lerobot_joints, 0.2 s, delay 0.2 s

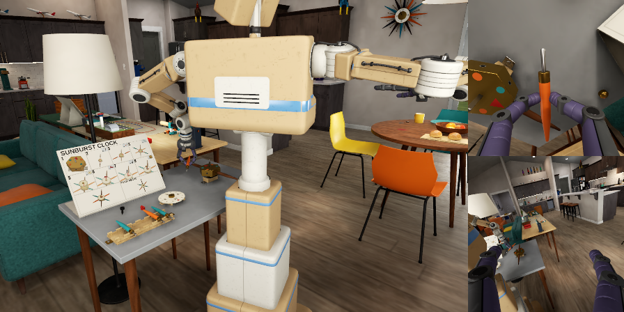R joints 105 123 -100 101 -56 70 144, 235 -452 494, 54 83 -14, 79 -56 -27, 126, tips 0 -74 146, 0 74 147. L joints 5 71 -44 110 -48 -40 38, 241 456 105, 18 12 -98, -42 91 3, 8, tips 0 12 144, 0 -13 145. Torso joints 698. Base. Camera -1069 -385 637, 87 38 -31, 40 -92 -2
{"right_j1.pos": 105.1, "right_j2.pos": 123.1, "right_j3.pos": -99.8, "right_j4.pos": 101.3, "right_j5.pos": -56.2, "right_j6.pos": 70.4, "right_j7.pos": 143.9, "right_grip.pos": 100, "right_thumb_x.pos": 0.0, "right_thumb_y.pos": -74.4, "right_thumb_z.pos": 146.1, "right_index_x.pos": 0.0, "right_index_y.pos": 73.6, "right_index_z.pos": 146.7, "left_j1.pos": 4.6, "left_j2.pos": 71.0, "left_j3.pos": -44.2, "left_j4.pos": 109.7, "left_j5.pos": -48.1, "left_j6.pos": -39.9, "left_j7.pos": 37.9, "left_grip.pos": 7, "left_thumb_x.pos": 0.0, "left_thumb_y.pos": 11.5, "left_thumb_z.pos": 144.2, "left_index_x.pos": 0.0, "left_index_y.pos": -13.3, "left_index_z.pos": 145.4, "t1.pos": 697.8, "forward.pos": 0.0, "left.pos": 0.0, "turn_left.pos": 0.0}

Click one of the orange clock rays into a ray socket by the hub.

{"right_j1.pos": 105.1, "right_j2.pos": 123.1, "right_j3.pos": -100.0, "right_j4.pos": 101.2, "right_j5.pos": -56.2, "right_j6.pos": 70.4, "right_j7.pos": 143.8, "right_grip.pos": 100, "right_thumb_x.pos": 0.0, "right_thumb_y.pos": -74.4, "right_thumb_z.pos": 146.1, "right_index_x.pos": 0.0, "right_index_y.pos": 73.6, "right_index_z.pos": 146.8, "left_j1.pos": 34.1, "left_j2.pos": 49.2, "left_j3.pos": -47.4, "left_j4.pos": 77.4, "left_j5.pos": -72.6, "left_j6.pos": -33.3, "left_j7.pos": 22.4, "left_grip.pos": 0, "left_thumb_x.pos": 0.0, "left_thumb_y.pos": -22.8, "left_thumb_z.pos": 119.8, "left_index_x.pos": 0.0, "left_index_y.pos": 35.8, "left_index_z.pos": 104.5, "t1.pos": 698.5, "forward.pos": 0.0, "left.pos": 0.2, "turn_left.pos": 0.0}
